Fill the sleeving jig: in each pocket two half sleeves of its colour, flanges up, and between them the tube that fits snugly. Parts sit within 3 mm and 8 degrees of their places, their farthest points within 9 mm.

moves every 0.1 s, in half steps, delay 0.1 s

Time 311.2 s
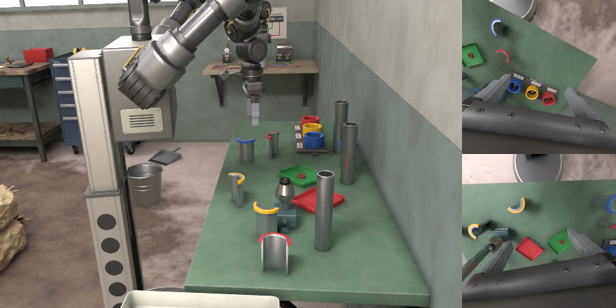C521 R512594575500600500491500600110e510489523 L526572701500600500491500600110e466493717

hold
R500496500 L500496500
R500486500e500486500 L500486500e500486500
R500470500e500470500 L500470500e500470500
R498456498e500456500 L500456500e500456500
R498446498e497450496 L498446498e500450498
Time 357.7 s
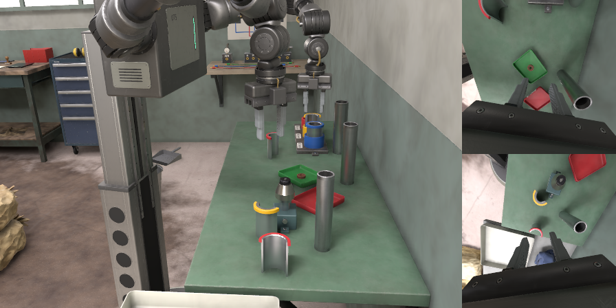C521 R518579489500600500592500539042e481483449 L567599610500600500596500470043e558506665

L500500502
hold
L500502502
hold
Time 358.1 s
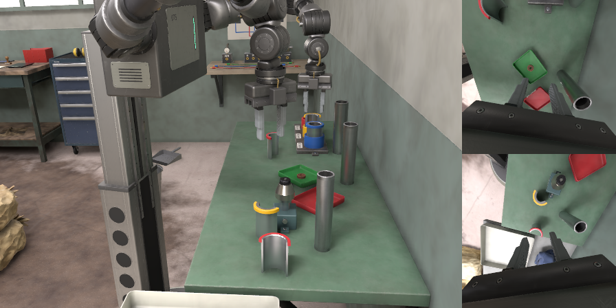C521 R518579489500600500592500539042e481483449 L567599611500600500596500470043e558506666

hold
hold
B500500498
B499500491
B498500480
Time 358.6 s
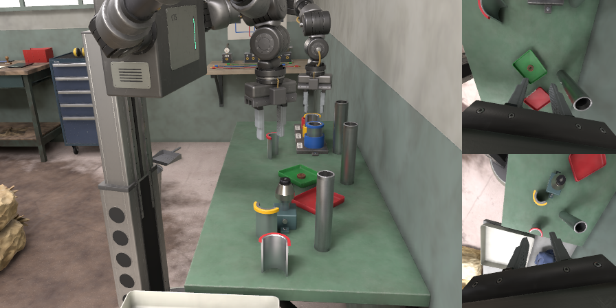C521 R518579489500600500592500539042e481483448 L567599610500600500595500470043e558506666

L500498498 B498500468
B497500458
R497500495 L499498494 B496500450
B495500443
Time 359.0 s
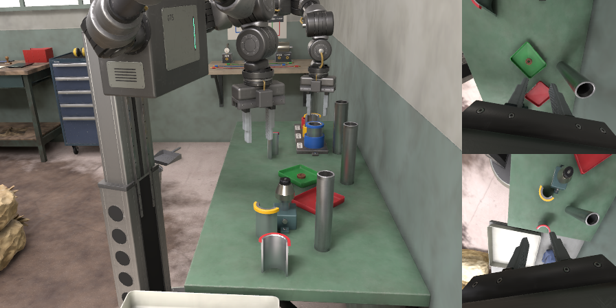C521 R509579483500600500595500531042e468483445 L568599599500600499593500462043e563506655

R496500499 L498498498 B495500435
B495500428
L498498498 B494500425
B494500421
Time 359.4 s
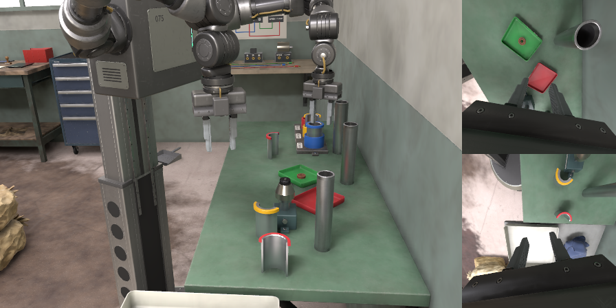C521 R486579470500600500599500513042e439483441 L566599574500600500584500446043e572506629

L498500498 B494501419
R498498500 B494501418
B494501420
B494501423
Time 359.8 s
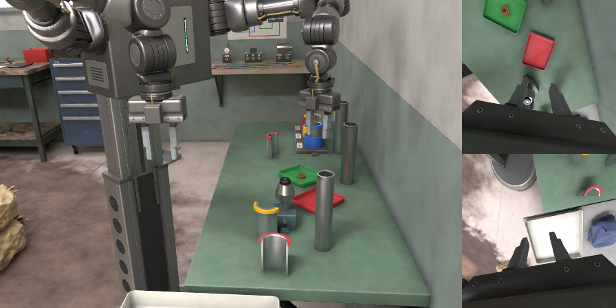C521 R454579461500600500599500489042e402483444 L556599542500600500569500427043e576506595

B494500426
B495500432
B495500438
L502500502 B496500447
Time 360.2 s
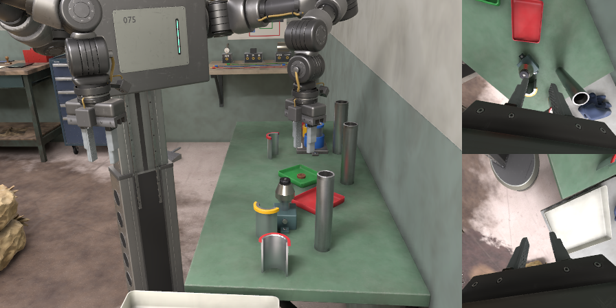C521 R424579460500600500594500467042e369483455 L541599517500600500551500414043e572506564

R502500502 B497500456
B497500464
R504500501 L502500502 B498500475
L503500504 B499500486
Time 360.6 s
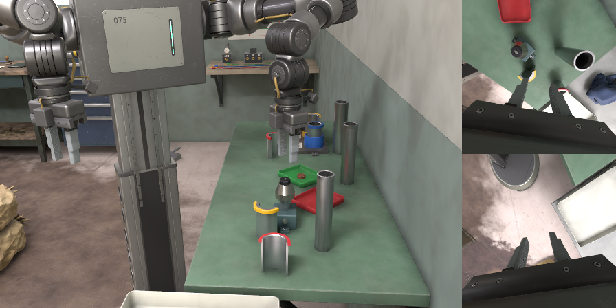C521 R405579463500600500589500454042e351483465 L530599503500600500539500408043e566506545

R504498499
R504500499
hold
hold
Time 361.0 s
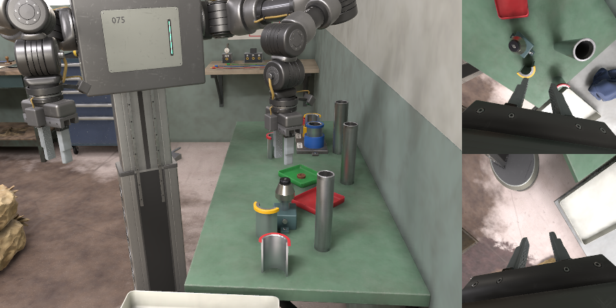C521 R403579464500600500588500452042e348483467 L528599501500600500536500407043e565506542

hold
hold
L497506495500502500500
L495514487500504500500
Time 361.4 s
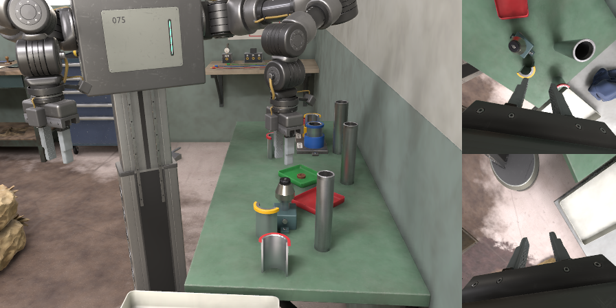C521 R403579464500600500588500452042e348483467 L528599501500600500536500407043e565506542

L492530471500508500500
L487544456500512500500
L480564441500516500500
L475576430500520500500
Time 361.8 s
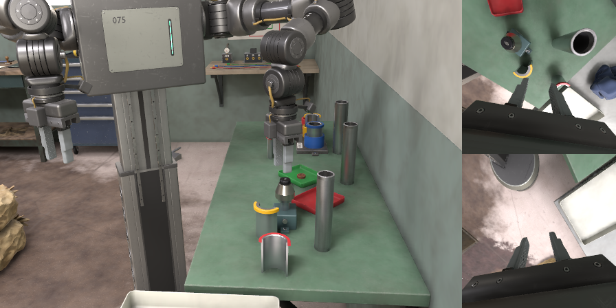C521 R403579464500600500588500452042e348483467 L526604496500600500532500405043e562510538

L474582426500520500500
L475580428498518498500
L477570437498514498500
L482560451498512500500
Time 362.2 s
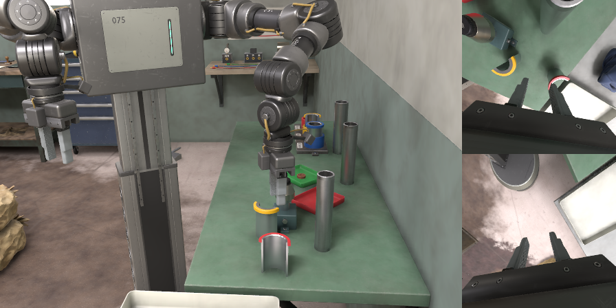C521 R403579463500600500588500452042e348483467 L522620482500600501519501402043e551520526

L486546464498510500500e460528474
L491534475
L495520487
L499512494500502500500
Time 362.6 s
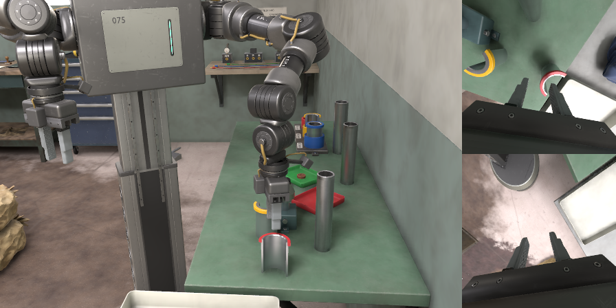C521 R403579464500600500588500452042e348483467 L519629474500600500513500401043e543527520

hold
hold
hold
L497504495
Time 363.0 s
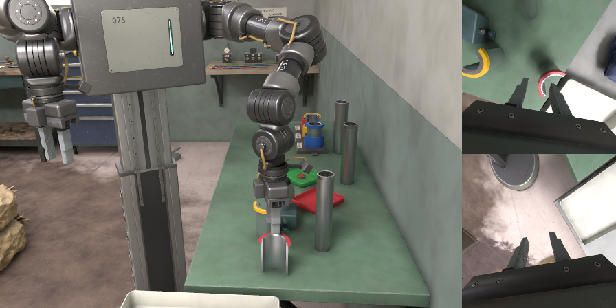C521 R403579464500600500588500452042e348483467 L519631474500600500512500401043e541528520

L494512491
L494526491
L497534495
L498534498
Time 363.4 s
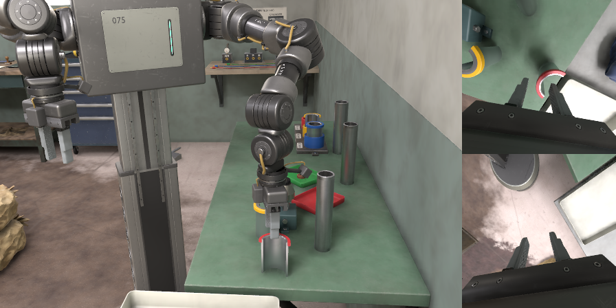C521 R403579464500600500588500452042e348483467 L518634472500600500512500401043e539530519

L500528500
L500518502
hold
L500502500
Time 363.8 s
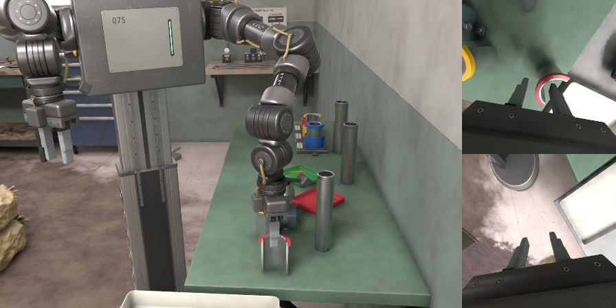C521 R403579464500600500588500452042e348483467 L518639472500600500512500401043e538534518

hold
hold
L500500500500500500464
hold
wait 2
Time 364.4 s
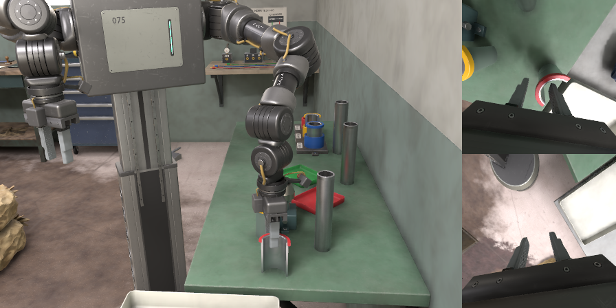C521 R403579464500600500588500452042e348483467 L518639472500600500512500401035e537535518

hold
hold
L500492500
L500480500500500500495
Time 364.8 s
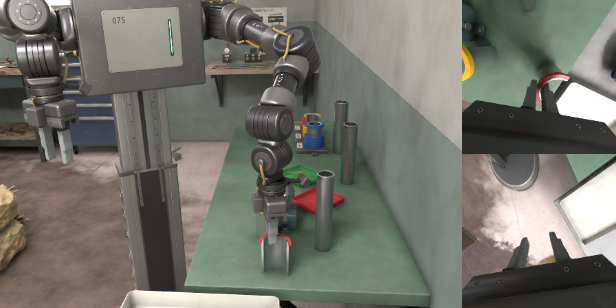C521 R403579464500600500588500452042e348483467 L518639472500600500512500401011e537535518

L502458502
L509438506500502500500
L526416517
Re500500500 L549404529500504500500e558424533
